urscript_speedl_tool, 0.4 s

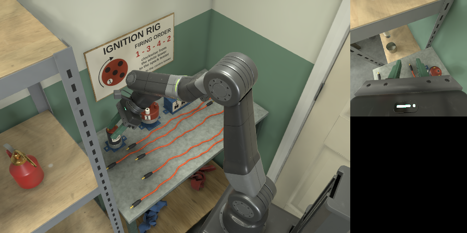R -216 878 715, -65 71 -28, -39 0 92, 40. Camera 1099, 1 74 67, 100 -1 0

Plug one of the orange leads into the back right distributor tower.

speedl(in_tool([-0.072, 0.000, 0.074, 0.00, 0.00, 0.00]), a=5)
rq_move(163)
